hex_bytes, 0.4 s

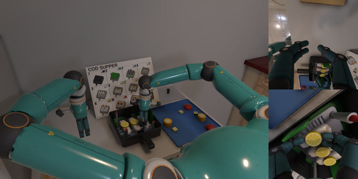R 53 674 792, -1 100 0, -9 0 -100, 43, tips 0 -31 129, 12 29 130, -12 29 131. L -208 548 578, 1 100 0, -40 0 92, 24, tips 0 20 145, 12 -20 147, -12 -20 146. Base. Camera 712, 0 52 86, 100 0 0

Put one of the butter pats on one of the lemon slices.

7FF800770800800800A2B800800800800800800800800800800800800800800800D00800800800800800800800800800800800800
